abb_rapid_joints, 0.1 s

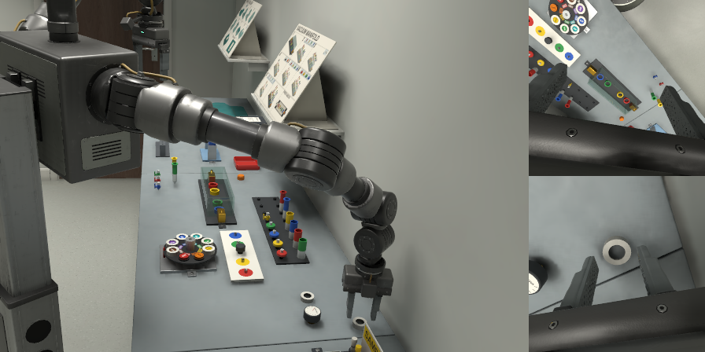R joints 77 63 -119 65 -50 11 -124, 445 -635 38, 1 0 -100, 65 -76 1, 47. L joints 138 12 -85 125 -69 45 -146, 313 52 503, 0 0 -100, 0 100 0, 110. Torso joints 886. Base. Camera -480 -1149 808, 67 63 -39, 70 -71 7
T_ROB_R: MoveAbsJ [77.2,63.1,-119.3,64.8,-49.6,10.7,-123.6], vmax, fine, tool0;
T_ROB_R: g_MoveTo 46.7;
T_ROB_L: MoveAbsJ [137.8,11.9,-85.5,125.1,-69.3,45.3,-146.1], vmax, fine, tool0;
T_ROB_L: g_MoveTo 110.0;
Set_torso [886.0];
Set_base [0.0,0.0,0.0];

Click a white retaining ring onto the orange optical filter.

T_ROB_R: MoveAbsJ [75.8,62.3,-119.3,63.5,-48.4,11.1,-123.6], vmax, fine, tool0;
T_ROB_L: MoveAbsJ [137.7,11.9,-85.5,125.0,-69.3,45.3,-146.2], vmax, fine, tool0;
Set_base [0.1,0.0,0.0];
